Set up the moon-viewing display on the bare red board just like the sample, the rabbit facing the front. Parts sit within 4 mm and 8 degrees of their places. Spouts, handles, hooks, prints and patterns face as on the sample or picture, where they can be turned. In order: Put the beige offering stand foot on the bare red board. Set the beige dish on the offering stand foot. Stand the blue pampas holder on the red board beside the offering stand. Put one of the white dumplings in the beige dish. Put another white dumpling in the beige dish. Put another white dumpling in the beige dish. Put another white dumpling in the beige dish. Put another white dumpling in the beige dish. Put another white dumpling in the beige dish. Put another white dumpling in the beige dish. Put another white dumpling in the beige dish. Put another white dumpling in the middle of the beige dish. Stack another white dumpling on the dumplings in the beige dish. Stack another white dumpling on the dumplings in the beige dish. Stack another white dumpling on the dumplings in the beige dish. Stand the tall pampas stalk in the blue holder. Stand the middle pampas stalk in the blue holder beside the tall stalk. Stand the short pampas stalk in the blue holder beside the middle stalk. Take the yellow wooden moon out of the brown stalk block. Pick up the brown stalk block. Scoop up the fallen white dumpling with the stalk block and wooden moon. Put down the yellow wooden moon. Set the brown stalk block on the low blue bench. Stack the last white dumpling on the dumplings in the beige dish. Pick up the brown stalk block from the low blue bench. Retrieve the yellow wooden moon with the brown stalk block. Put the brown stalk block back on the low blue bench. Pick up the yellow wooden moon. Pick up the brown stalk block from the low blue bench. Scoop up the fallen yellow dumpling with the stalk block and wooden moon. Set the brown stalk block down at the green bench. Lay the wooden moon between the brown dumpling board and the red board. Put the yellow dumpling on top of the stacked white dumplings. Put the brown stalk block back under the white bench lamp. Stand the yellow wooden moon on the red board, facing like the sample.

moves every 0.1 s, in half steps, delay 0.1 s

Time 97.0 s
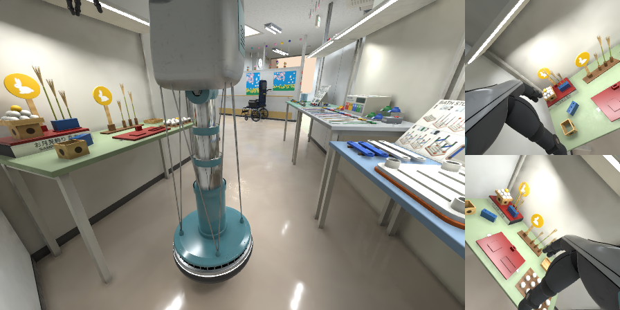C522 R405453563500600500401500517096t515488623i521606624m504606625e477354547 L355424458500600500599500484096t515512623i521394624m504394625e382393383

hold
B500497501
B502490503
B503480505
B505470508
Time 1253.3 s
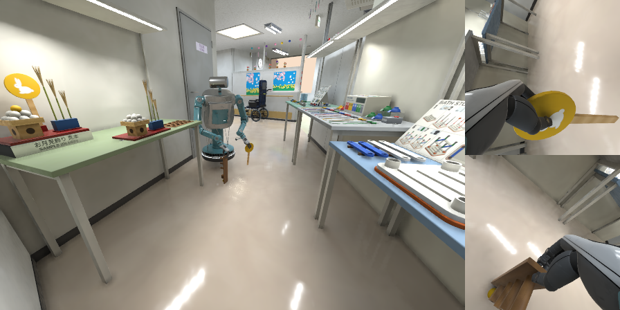C522 R479676680491600503585509449006t515533624i522553625m504555625e400600715 L549673749541588524452498588003t514465624i519447626m503446625e538596821

B491492500
B491492500
B492493500
B492493499
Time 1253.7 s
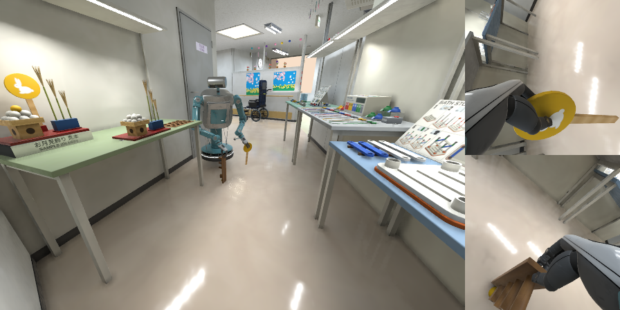C522 R474676683491600503585509449006t515533624i522553625m504555625e395600717 L544673751541588524452498588003t514465624i519447626m503446625e533596823

B492493500
B492493500
B493493500
B493493500
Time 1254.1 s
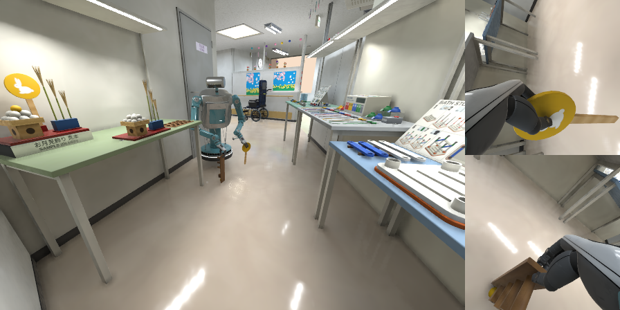C522 R470676685491600503585509449006t515533624i522553625m504555625e391600720 L540673753541588524452498588003t514465624i519447626m503446625e529596826

B493494500
B494494500
B494494500
B494494500
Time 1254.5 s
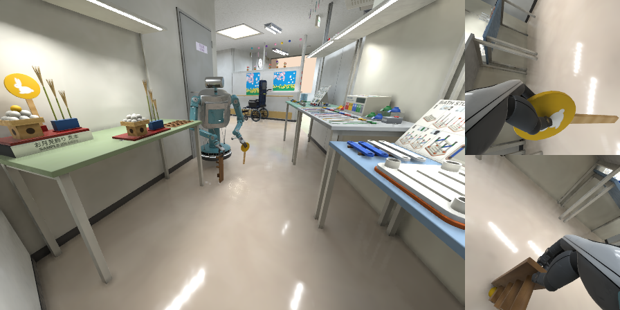C522 R466676687491600503585509449006t515533624i522553625m504555625e387600721 L537673755541588524452498588003t514465624i519447626m503446625e526596828

B494495500
B494495500
B495495500
B495496500
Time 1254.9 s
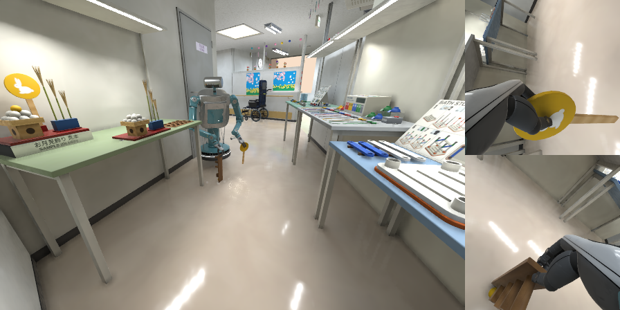C522 R463676688491600503585509449006t515533624i522553625m504555625e384600723 L534673757541588524452498588003t514465624i519447626m503446625e522596829

B496496500
B496496500
B496496500
B496496500
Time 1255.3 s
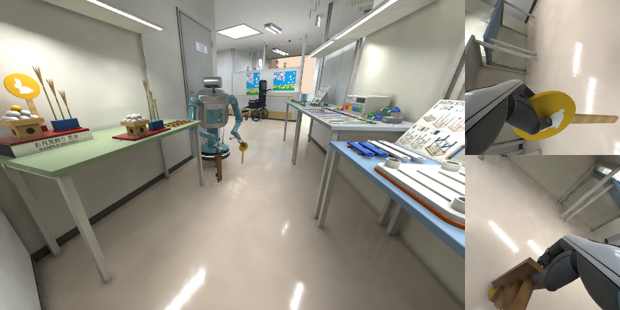C522 R461676689491600503585509449006t515533624i522553625m504555625e382600724 L531673758541588524452498588003t514465624i519447626m503446625e520596830

B496497500
B497497500
B497497500
B497498500
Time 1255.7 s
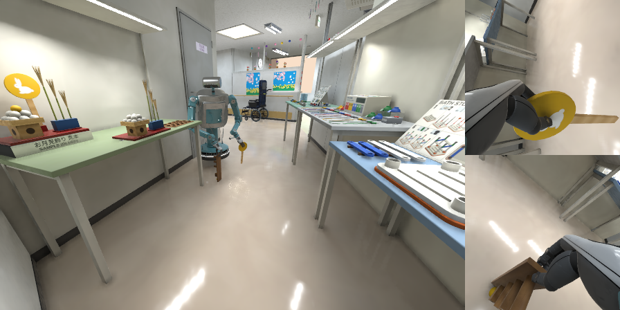C522 R459676690491600503585509449006t515533624i522553625m504555625e380600725 L530673759541588524452498588003t514465624i519447626m503446625e518596832

B498498500
B498498500
hold
B498499500
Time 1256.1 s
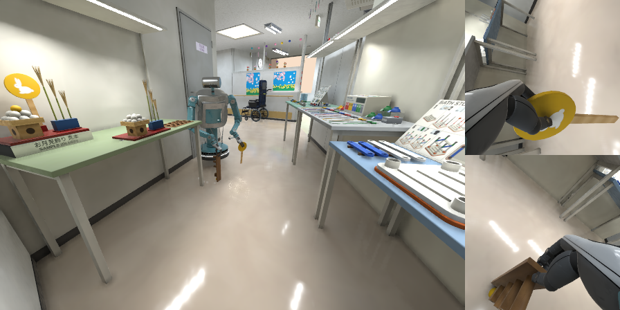C522 R458676691491600503585509449006t515533624i522553625m504555625e378600726 L528673760541588524452498588003t514465624i519447626m503446625e517596832

hold
B499499500
hold
hold
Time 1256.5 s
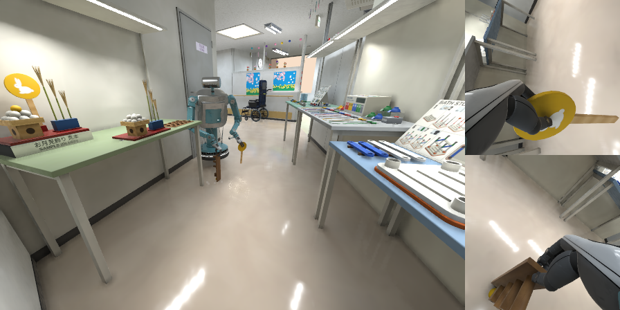C522 R457676692491600503585509449006t515533624i522553625m504555625e378600726 L528673760541588524452498588003t514465624i519447626m503446625e516596833

hold
R500498500500494500500
R502498500500488500500
R504498499500478500500
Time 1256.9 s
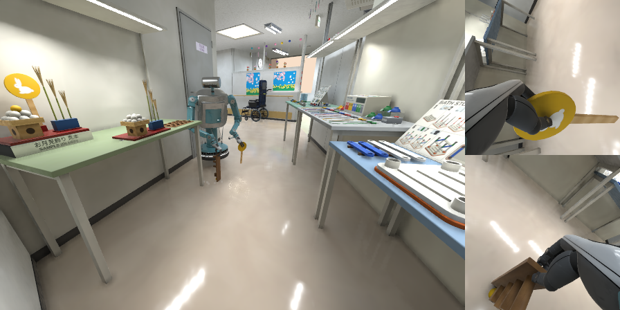C522 R457676691491600502587509451006t515533624i522553625m504555625e378599726 L528673760541588524452498588003t514465624i519447626m503446625e516596833

R504498499500472500500i497477487m501493497
R502496498500472500500
R500496500500478500500
R496498501
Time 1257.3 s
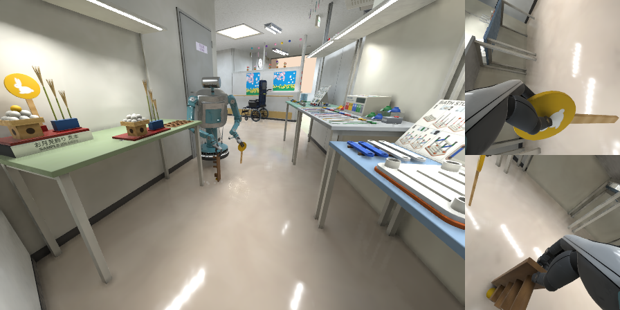C522 R458676691491600501594509468006t515533624i522553625m505555625e378597721 L528673760541588524452498588003t514465624i519447626m503446625e516596833

R491498502
R489498502
R487498504
R483498505
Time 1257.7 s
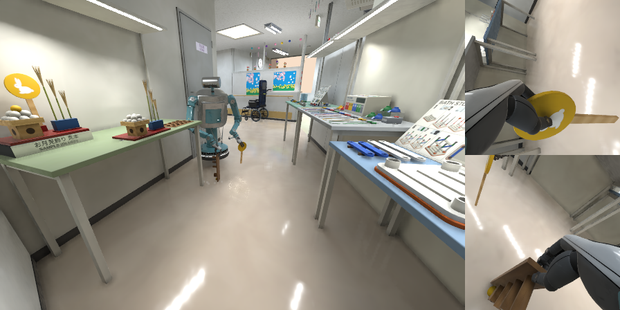C522 R456676692491600500595509471006t515533624i522553625m505555625e376596720 L528673760541588524452498588003t514465624i519447626m503446625e516596833

R476498505
R476498505500498500500
R474500507
R476498507
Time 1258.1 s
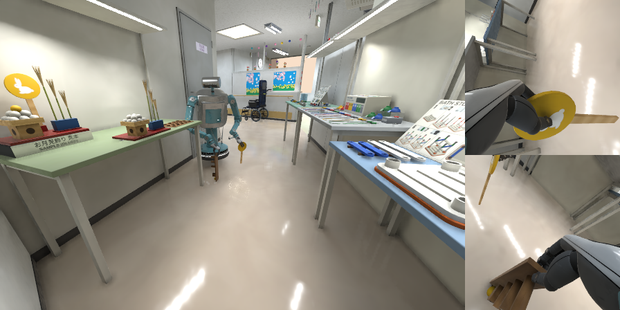C522 R452676693491600500595509471006t515533624i522553625m505555625e372596721 L528673760541588524452498588003t514465624i519447626m503446625e516596833

R474498507
R476498505
R475498505
R476498507
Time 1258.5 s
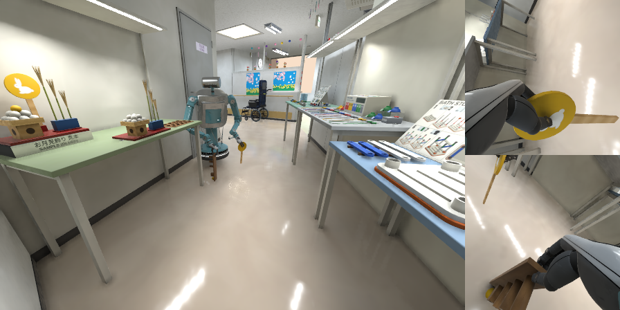C522 R446676694491600500595508471006t515533624i522553625m505555625e366595722 L528673760541588524452498588003t514465624i519447626m503446625e516596833

R474500507
R476498505
R475498505
R476498507 Lt501477491
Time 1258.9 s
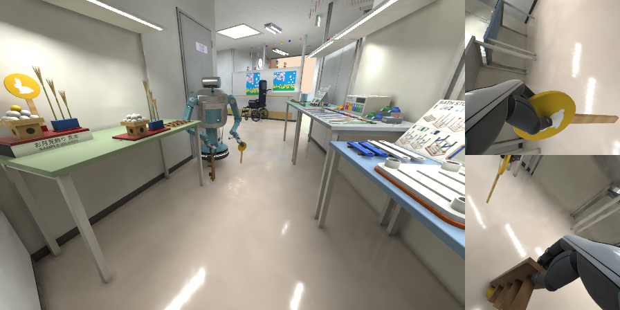C522 R441676696491600500595508471006t515533624i522553625m505555625e361595723 L528673760541588524452498588003t514465624i519447626m503446625e516596833

R474500507
R476498505
R475498505
R476498507
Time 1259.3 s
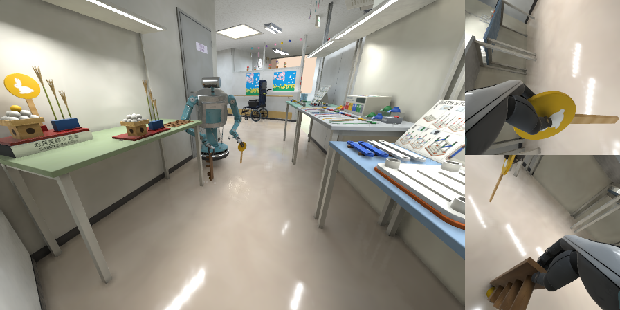C522 R436676697491600500595509471006t515533624i522553625m505555625e357593724 L528673760541588524452498588003t513465624i519447626m503446625e516596833

R474498507
R475498505
R475498505
R476498507
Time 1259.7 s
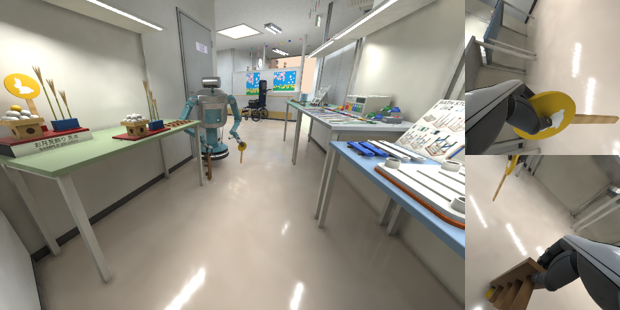C522 R430676698491600500595509471006t515533624i522553625m505555625e352592725 L528673760541588524452498588003t513465624i519447626m503446625e516596833

R476498507
R476498505
R475500505
R474500507
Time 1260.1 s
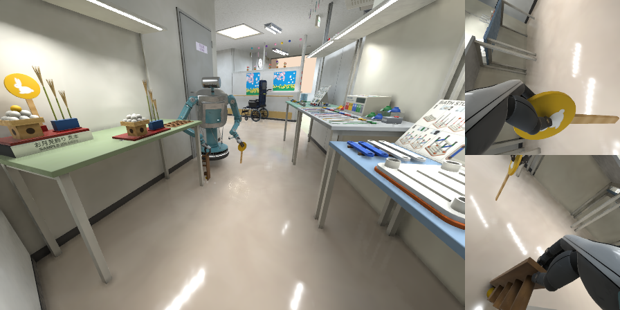C522 R425676700491600500595509471006t515533624i522553625m505555625e348590726 L528673760541588524452498588003t513465624i519447626m503446625e516596833

R476498507
R476498505
R475498505
R474498507
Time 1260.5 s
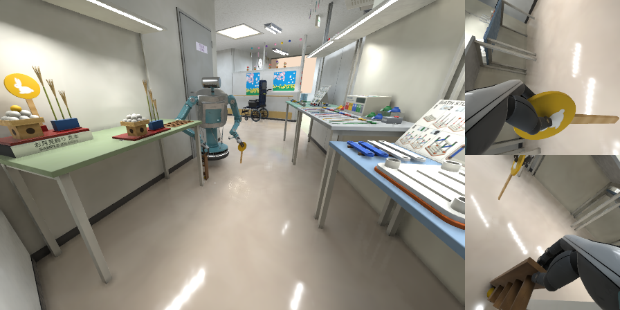C522 R420676701491600500595509471006t515533624i522553625m505555625e344589727 L528673760541588524452498588003t513465624i519447626m503446625e516596833

R476498507
R476498507
R476498505
R483498505
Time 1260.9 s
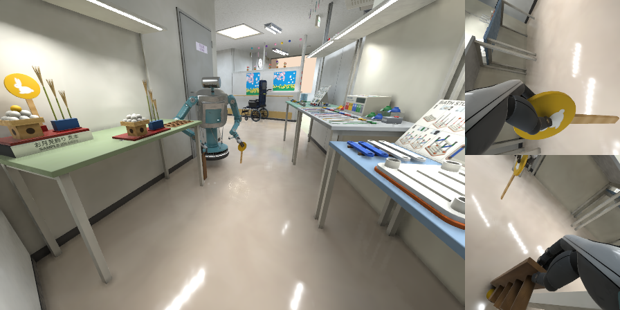C522 R415676702491600500595509471006t515533624i522553625m505555625e340586728 L528673760541588524452498588003t513465624i519447626m503446625e516596833

R489500504
R491500502
R494498501
R494498501
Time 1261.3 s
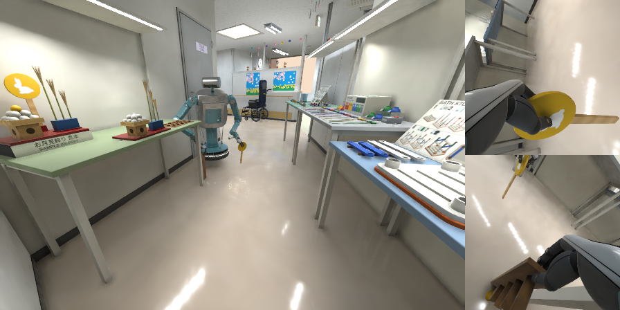C522 R412676703491600500595509471006t515533624i522553625m505555625e338585729 L528673760541588524452498588003t513465624i519447626m503446625e516596833

R494498501
R496498501
R498498502
hold
